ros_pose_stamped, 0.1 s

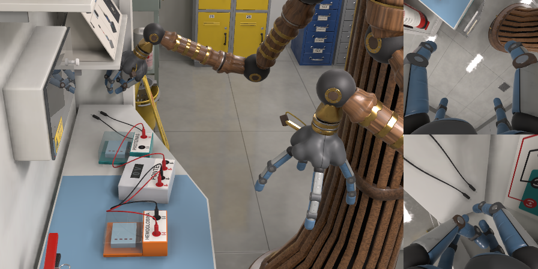R 706 -575 111, 54 -12 -83, 44 -81 40, 0, tips 0 35 122, 20 0 179, 0 44 179, -20 0 179. L 372 455 318, 9 -5 -99, -31 -95 2, 195, tips 0 110 179, 110 0 179, 0 -110 179, -110 0 179. Base. Camera 911 1438 1127, -23 -82 -52, -97 25 3
right_pose: {position: {x: 0.7063, y: -0.5751, z: 0.1109}, orientation: {x: 0.917, y: 0.277, z: 0.250, w: 0.143}}
right_gripper: {position: 0.0000}
right_thumb: {thumb_x: 0.0000, thumb_y: 0.0345, thumb_z: 0.1222}
right_index: {index_x: 0.0197, index_y: -0.0001, index_z: 0.1790}
right_middle: {middle_x: -0.0003, middle_y: 0.0444, middle_z: 0.1793}
right_ring: {ring_x: -0.0198, ring_y: 0.0000, ring_z: 0.1789}
left_pose: {position: {x: 0.3719, y: 0.4545, z: 0.3176}, orientation: {x: 0.986, y: -0.157, z: 0.047, w: 0.019}}
left_gripper: {position: 0.1954}
left_thumb: {thumb_x: 0.0000, thumb_y: 0.1098, thumb_z: 0.1788}
left_index: {index_x: 0.1099, index_y: 0.0000, index_z: 0.1788}
left_middle: {middle_x: 0.0000, middle_y: -0.1098, middle_z: 0.1788}
left_ring: {ring_x: -0.1098, ring_y: 0.0000, ring_z: 0.1788}
base: {forward: 0.0000, left: 0.0000, turn_left: 0.000}

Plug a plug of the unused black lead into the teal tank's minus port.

right_pose: {position: {x: 0.7124, y: -0.5729, z: 0.1071}, orientation: {x: 0.922, y: 0.279, z: 0.234, w: 0.133}}
right_thumb: {thumb_x: 0.0000, thumb_y: 0.0341, thumb_z: 0.1216}
right_index: {index_x: 0.0196, index_y: 0.0000, index_z: 0.1790}
right_middle: {middle_x: -0.0005, middle_y: 0.0439, middle_z: 0.1794}
right_ring: {ring_x: -0.0198, ring_y: -0.0002, ring_z: 0.1789}
left_pose: {position: {x: 0.3719, y: 0.4546, z: 0.3176}, orientation: {x: 0.986, y: -0.157, z: 0.047, w: 0.020}}
